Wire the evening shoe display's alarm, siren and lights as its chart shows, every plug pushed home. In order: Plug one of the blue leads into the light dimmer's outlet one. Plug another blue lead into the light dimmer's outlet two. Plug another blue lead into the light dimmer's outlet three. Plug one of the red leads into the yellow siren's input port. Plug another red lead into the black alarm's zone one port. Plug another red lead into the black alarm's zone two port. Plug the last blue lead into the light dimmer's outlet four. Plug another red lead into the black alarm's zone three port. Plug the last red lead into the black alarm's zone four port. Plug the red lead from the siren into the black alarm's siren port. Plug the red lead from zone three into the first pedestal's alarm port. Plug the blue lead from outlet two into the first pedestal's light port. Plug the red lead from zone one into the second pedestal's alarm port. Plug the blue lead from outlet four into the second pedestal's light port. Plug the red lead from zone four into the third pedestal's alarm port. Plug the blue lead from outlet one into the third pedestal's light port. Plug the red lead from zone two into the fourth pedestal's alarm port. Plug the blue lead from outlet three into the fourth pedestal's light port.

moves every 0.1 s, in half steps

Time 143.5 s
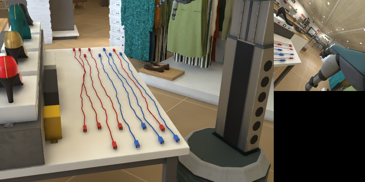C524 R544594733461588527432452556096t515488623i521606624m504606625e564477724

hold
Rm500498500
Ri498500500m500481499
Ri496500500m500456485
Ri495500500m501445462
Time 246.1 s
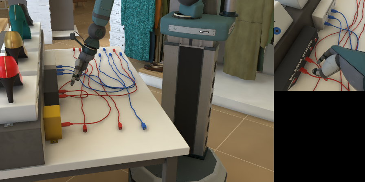C524 R437641582472564428474567570011t516529624i516565626m506543570e492508612

R566496453503468514500m500500502
R562498451503466514500m500500502
R559500452502466516500m500500502
R557502454502468516500m500500502
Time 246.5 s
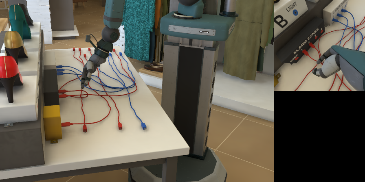C524 R450640572483563425450560562011t516529624i516564626m506543573e496506606

R554502455502468516500
R554502455504466517500
R554502457504468517500
R554502457502468518500
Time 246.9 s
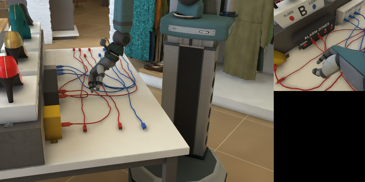C524 R462641563494564424429551549011t516529624i516564626m506543574e499507599

R552500456502468518500
R551500458502468518500
R551500458502468518500
R552502456502468518500
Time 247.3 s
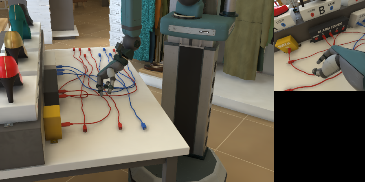C524 R473641554503566425413539530011t516529624i516564626m506543574e503509592

R552502456501468520500
R554500457501470520500
R555500457501470520500
R555502457501470520500
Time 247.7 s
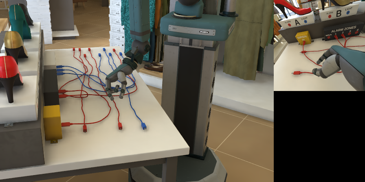C524 R484641545510568427403524509011t516529624i516564626m506543574e507512584

R556504455501470520500
R559506454501468520500
R560508451499468519500
R562512451499470519500
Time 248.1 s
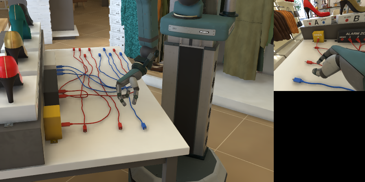C524 R497643536517570431401510486011t516529624i516564626m506543574e513516576

R555516459499474514500
R545520468497480512500
R533520476499486508500
R523518485500490506500
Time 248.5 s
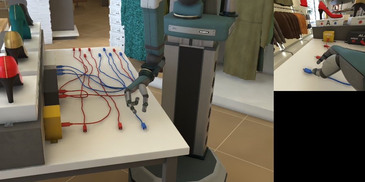C524 R505647530520572433404501472011t516529624i516564626m506543574e518523570

R514514492499494504500
R509508495
hold
hold
hold
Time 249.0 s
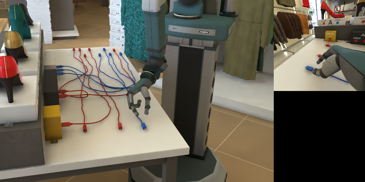C524 R507648529521571433404500471011t516529624i516564626m506543574e519525568

R502506490503498499500
R504516478508496497500
R508526469511496494500
R507530466511496494500
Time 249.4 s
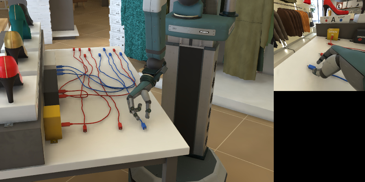C524 R508652525524574437405504468011t516529624i516564626m506543574e521526567

R504524474508496497500
R501516486503498499500
R502510494
R501506498
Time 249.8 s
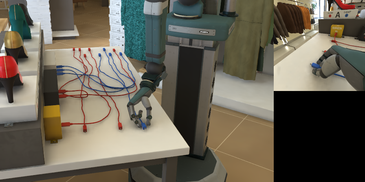C524 R509656521527575439406507467010t516529624i516564626m506543574e522528565

hold
Ri499501500
hold
Ri498502500
Rt500505500i500496500
hold
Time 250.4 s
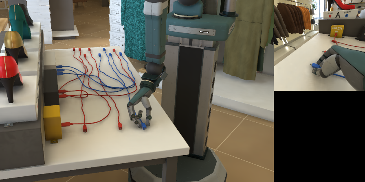C524 R509656521526575439406506467007t516531624i516563626m506543574e522529565

R502504501t499505500i500495500
Rt499505500i500494500
Ri500494500
Rt500503499i500496499
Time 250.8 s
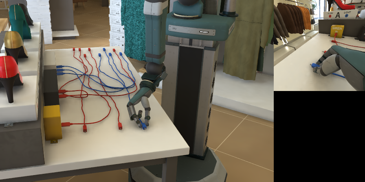C524 R509656521526575439406506467003t515534625i516559627m506543574e521529565

Rt501509497i502490496m500500498
Rt502515494i503484493m500500497
R502500501t502517494i503483493m500500497
R502482501t502517494m500500497
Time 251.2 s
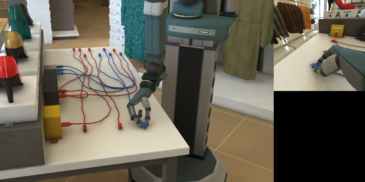C524 R509656521527575440406507467000t515535624i516558625m506543571e522529565

R497460503t502514496i502486495m500500497
R480446512501506498500t501509497i501491497m500500497
R461444523501512496500t501507498i501492498m500500497
R438454538500520496500m500500497
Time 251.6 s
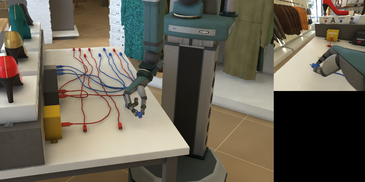C524 R503644524524575438404508473001t515535624i516558626m507544567e521518570

R421466548500524496500m500500497
R412476554500526496500m500500497
R411484557500528494500
R414490565500528494500t501510497i501490496m500501498
